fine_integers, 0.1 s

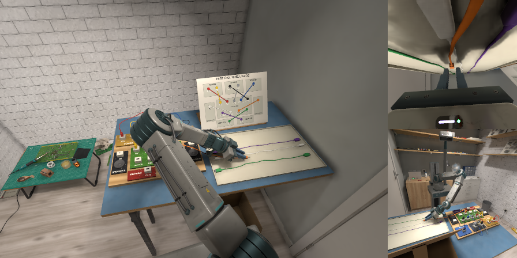R 499 -267 833, -18 -81 -57, 98 -21 0, 17. Base. Head -16 43. Camera 3 127 1550, 70 -20 -68, -28 -96 0
49876,-26677,83289,18386,14761,-9641,1689,0,0,0,-2809,7471

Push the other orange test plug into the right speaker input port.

49744,-27151,82982,18386,14767,-9632,1689,-10,2,2,-2807,7471
